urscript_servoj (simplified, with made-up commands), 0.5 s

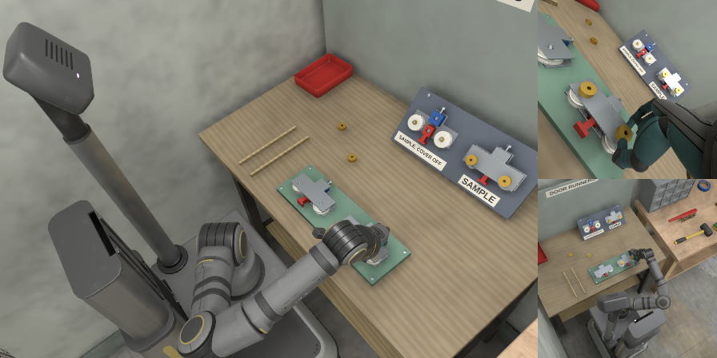R joints 130 75 117 119 -56 70 -11, 316 -237 45, -2 0 -100, 99 12 -2, 11, tips 13 23 91, 15 54 92, 5 38 53. Torso joints 386. Base. Camera -17 -550 891, 25 58 -77, 80 -57 -17
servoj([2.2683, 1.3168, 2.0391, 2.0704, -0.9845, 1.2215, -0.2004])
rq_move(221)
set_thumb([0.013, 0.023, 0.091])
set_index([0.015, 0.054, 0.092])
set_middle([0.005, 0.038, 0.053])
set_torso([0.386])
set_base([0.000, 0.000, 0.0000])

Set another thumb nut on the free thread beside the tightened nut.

servoj([2.3957, 0.9119, 2.1512, 2.3011, -1.3208, 1.2299, 1.2425])
rq_move(255)
set_thumb([0.014, 0.029, 0.088])
set_index([0.016, 0.045, 0.088])
set_middle([0.005, 0.038, 0.052])
set_torso([0.388])
set_base([0.000, 0.000, -0.0002])
